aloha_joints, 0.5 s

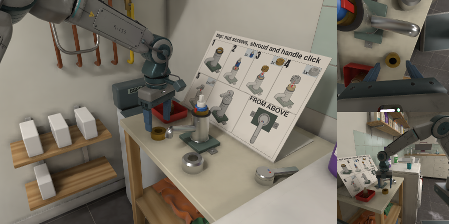R joints -29 42 -39 90 30 58 -106, 618 36 834, 0 1 -100, -100 3 0, 72. Torso joints 397. Base. Camera 97 -405 1235, 70 54 -47, 61 -80 -1
[-0.513, 0.726, -0.676, 1.576, 0.516, 1.019, -1.857, 0.66, 0.397, 0.000, 0.000, 0.000]

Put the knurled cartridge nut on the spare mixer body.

[-0.502, 0.741, -0.661, 1.587, 0.525, 0.991, -1.865, 0.62, 0.397, 0.000, 0.000, 0.000]
